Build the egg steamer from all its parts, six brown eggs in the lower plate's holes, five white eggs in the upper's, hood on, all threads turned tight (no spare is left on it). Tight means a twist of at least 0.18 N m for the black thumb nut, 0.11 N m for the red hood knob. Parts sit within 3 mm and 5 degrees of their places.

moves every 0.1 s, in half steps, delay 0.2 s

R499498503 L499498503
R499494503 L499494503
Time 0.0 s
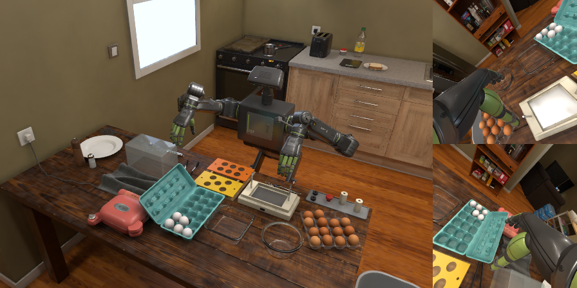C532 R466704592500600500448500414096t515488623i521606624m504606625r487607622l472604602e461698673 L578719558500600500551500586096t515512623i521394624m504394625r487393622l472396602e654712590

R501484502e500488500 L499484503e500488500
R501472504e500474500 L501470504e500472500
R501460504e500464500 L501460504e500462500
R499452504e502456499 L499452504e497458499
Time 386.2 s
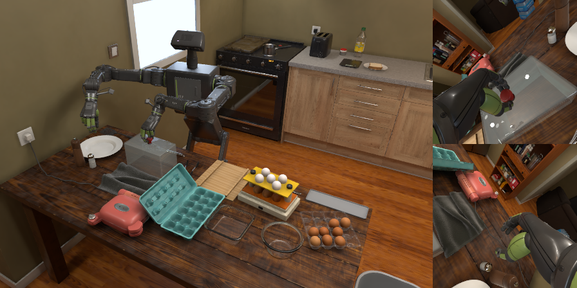C532 R343718640500600500498500400042t515518625i524575626m507575626r490541566l478540559e334678738 L410741653501600498574501568026t516474624i523433625m506432625r490459558l478459553e495688632

L501498504501592502500
L501498502501584502500
L501498502501580502500r500498499
L503498501501576502500
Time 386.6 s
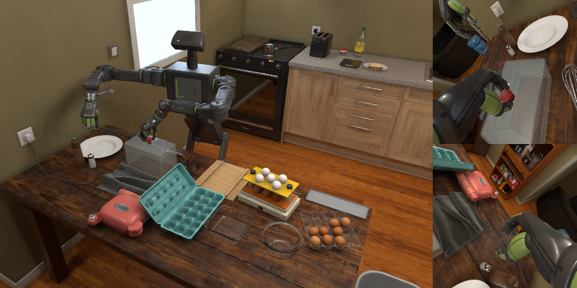C532 R343718640500600500498500400042t515518625i524575626m507575626r490541566l478540559e334679738 L410741653499600499600501506026t515474624i523433625m506432625r490459556l478458551e506687630

L501498502500576500500
L501498502500582500500e471546508
L503498501501588502500
L503498503501594502500
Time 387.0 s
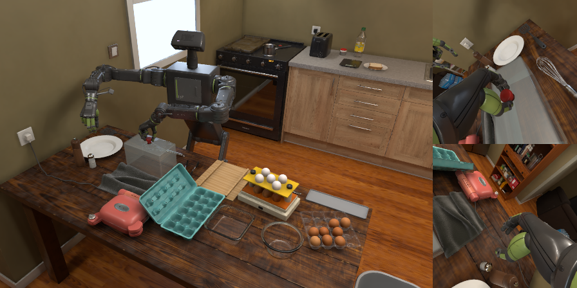C532 R343718640500600500498500400042t515518625i524575626m507575626r490541566l478540559e334679739 L409741653499600499587501451026t515474624i523433625m506432625r490457556l478458551e504692630

L503498503500598500500
L503498503500600500500e409498531
L503498503500600500500e400470537
L503498503498590501500
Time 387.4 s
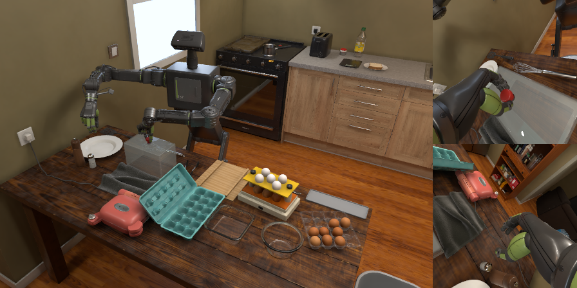C532 R343718640500600500498500400042t515518625i524575626m507575626r490541566l478540559e334679739 L410741653498600501534502406026t515474624i523433625m506432625r490457556l478458551e489697635

L505496502498574501500
L505496502499548498500
L505498502497522499500
Lt499485496i500507498
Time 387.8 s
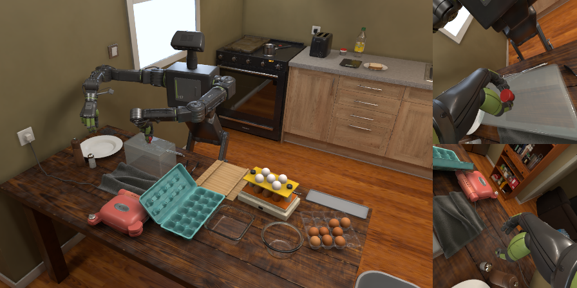C532 R343718640500600500498500400042t515518625i524575626m507575626r490541566l478540559e334679738 L409741653499600503482502402026t515474624i523433625m506432625r490457556l478458551e474693642

hold
hold
hold
L504498501500498500500t501489497i499505499m500506498
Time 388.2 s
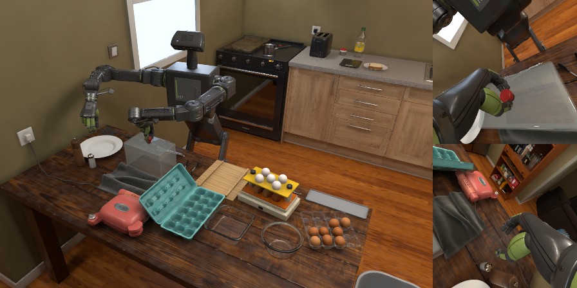C532 R343718640500600500498500400042t515518625i524575626m507575626r490541566l478540559e334679738 L410741653499600502479501402026t514474624i524434625m506432625r490457556l478458551e474693642

L504498501500496500500t500496499i500501499m500502499
L504498501500494500500t500501500i500499500m500499500
L503498501500490500500t500503500i500497500m500497500
L503498501500472500500t500504500i500496500m500496500e521498486
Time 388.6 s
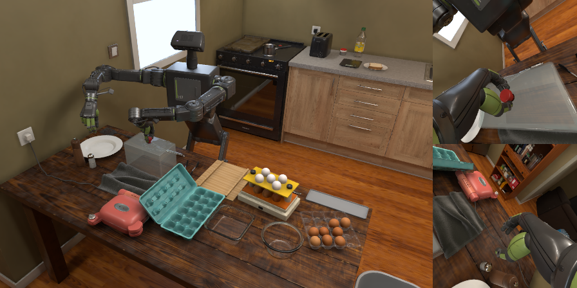C532 R343718640500600500498500400042t515518625i524575626m507575626r490541566l478540559e334679738 L410741653499600502482501402028t513475624i524433625m506431625r490457556l478458551e475693642

L503498501500450500500
L503498501498422501500t501502500i500498500r500501501l500500501
L501498504500400500500i500499500r500502504l500501504e592502460
L503498503501392502500i500499500l500501503
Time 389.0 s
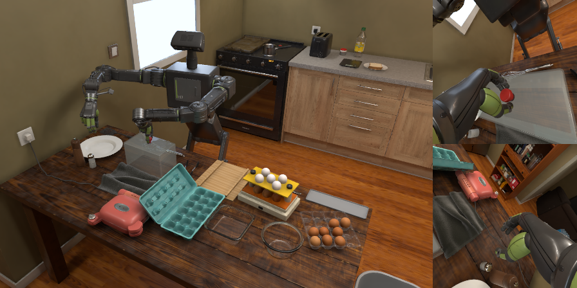C532 R343718640500600500498500400042t515518625i524575626m507575626r490541566l478540559e334679738 L409742653499600500518501402035t513478624i524429625m506427625r490457556l478458551e484694637

L501496504501394502500t501501500r500502507l501502505
Re500500500 L501496502501406502500i500499501l500500503e560454484
L501498502500420500500r500500504l500500503
L501498502500426500500r500500502l500500502
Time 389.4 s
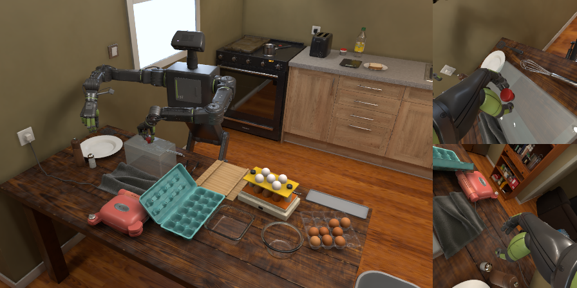C532 R343718640500600500498500400042t515518625i524575626m507575626r490541566l478540559e334679739 L409742653499600499581501441037t515479624i524428625m506427625r490460563l478460556e502688631

L501500504500430500500r500500502l501501503
L503498503500432500500e504478501
L503498503500432500500e496522499
L503498501501426502500
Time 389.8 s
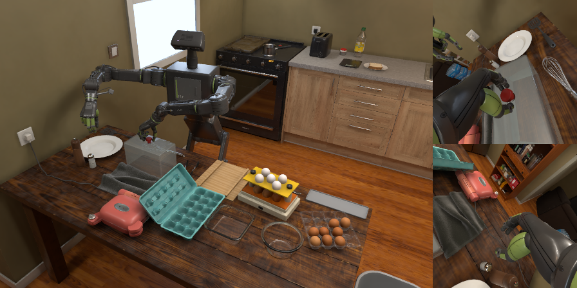C532 R343718640500600500498500400042t515518625i524575626m507575626r490541566l478540559e334679738 L409742654500600498599500490037t515479624i524427626m506427625r490460565l479461559e505678630

L499496498499418503500
L498498501498410501500
L498496501500402500500
L500496500500392500500e411506529
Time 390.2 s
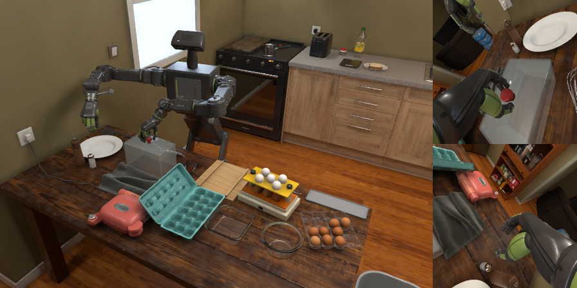C532 R343718640500600500498500400042t515518625i524575626m507575626r490541566l478540559e334679738 L409742653500600498588501548037t515479624i524427626m506427625r490460566l479461560e499683631

L503498501499388498500
L503498501497392499500e407512543
L503498501499408498500
L503496503499430498500
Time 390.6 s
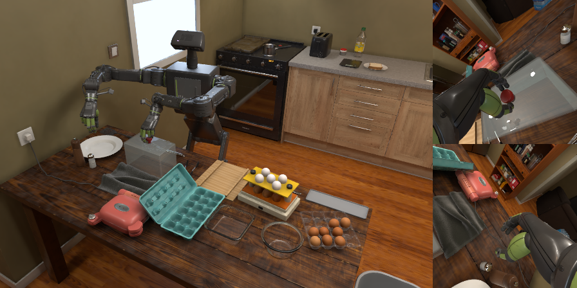C532 R343718640500600500498500400042t515518625i524575626m507575626r490541566l478540559e334678738 L409741653501600499527501596037t515479624i524427626m506427625r490460566l479461560e481685638

L505498502499462498500
hold
hold
L503500501500500500500
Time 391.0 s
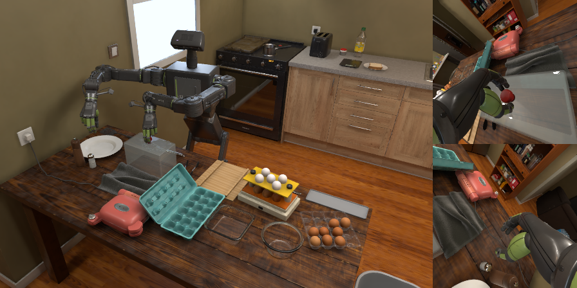C532 R343718640500600500498500400042t515518625i524575626m507575626r490541566l478540559e334678738 L409741653502600498495502600037t515479624i524428626m506427625r490460566l479461560e474687642

Lt500496501i500506500m500505500
L503498501500502500500
L503498501500504500500t500496500i500506500m500505500
L503498501500504500500t500498500i499502500m500501500
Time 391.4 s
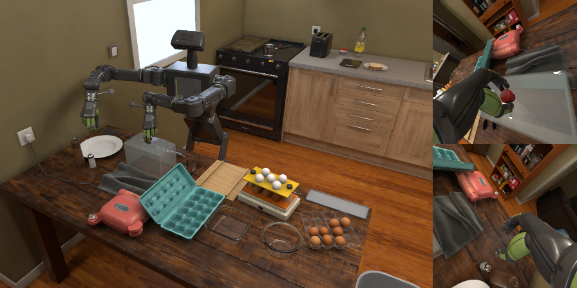C532 R343718640500600500498500400042t515518625i524575626m507575626r490541566l478540559e334678738 L409741653502600499496502600031t515477625i524432626m506430625r490460566l479461560e473687642

L504498501500504500500t501491498i499505499m500503499r500500499l500500499
L504498501500506500500t501483495i499508497m500507497r500500497l500500497
L503498501500506500500t502478493i499511496m500509496l501500497
L503498501500504500500r500500497
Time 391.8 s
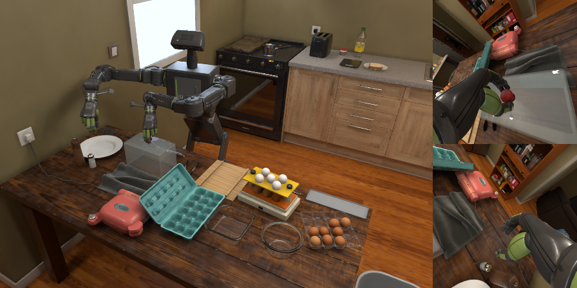C532 R343718640500600500498500400042t515518625i524575626m507575626r490541566l478540559e334678738 L409741653502600499499501600027t515475624i524434626m506433625r490460565l479461559e474687642

L503498501501508502500t501479494i498512497m500509497r500500497l501499498
L503496501500526500500l500500498e517488488
L503496501500548500500r500500497l500500498
Re500504500 L503496501500572500500r500500497l500500498e555504470
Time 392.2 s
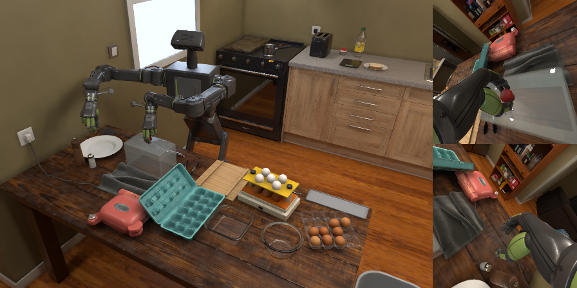C532 R343718640500600500498500400042t515518625i524575626m507575626r490541566l478540559e334678738 L409741653502600499514501599026t515475624i524434625m506433624r491460561l479460555e476686641

L503498501501590502500
L503498501501598502500i498511497r499499498l500499498
L503498501500598500500
L503498501500600500500t502480495i499510497m500508498r499499498l500499498
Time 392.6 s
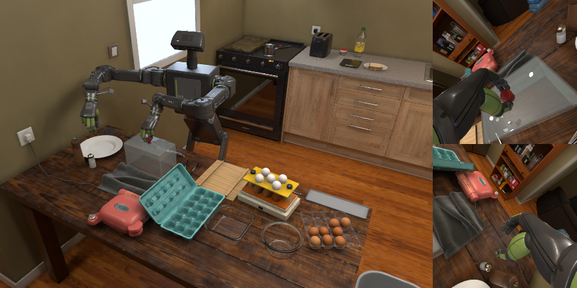C532 R343717640500600500498500400042t515518625i524575626m507575626r490541566l478540559e334679738 L409741654501600498565501576026t515475624i524434625m506433625r491460558l479460553e491686634

L503498503501596502500t502481495e562494485
L503498503501588502500r500499499l500499499
L501498502503582501500t502482495i498509497r500498499l500499499
L501498502502578499500t502484496i498508498m499507498
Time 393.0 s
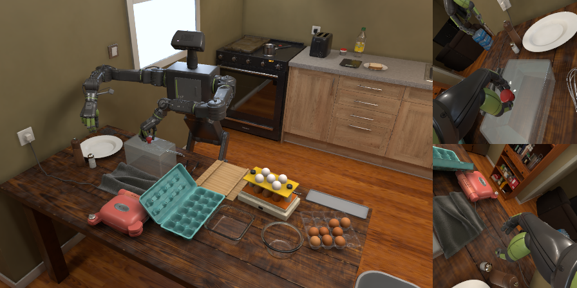C532 R343717640500600500498500400042t515518625i524575626m507575626r490541566l478540559e334678738 L409741654499600498599501516026t515475624i525434625m506433625r490459557l478459551e504685630

L501498502501574502500t501484496
L501498504499576503500m500506498e491546503
L503498503498582501500t497484496m500505498e474566509
L505498502500590500500m501504498
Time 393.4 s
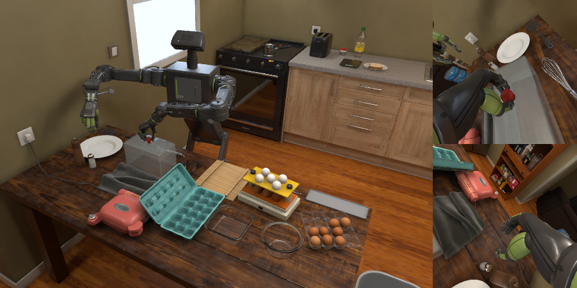C532 R343718640500600500498500400042t515518625i524575626m507575626r490541566l478540559e334678739 L409741654498600499592501461026t518475624i524433626m505434625r490457556l478458551e505689630

L503498503501584502500t494485496
L503498503501570502500t493486496
L503498501500546500500i499507498
Lt493487496i500504499m500506498
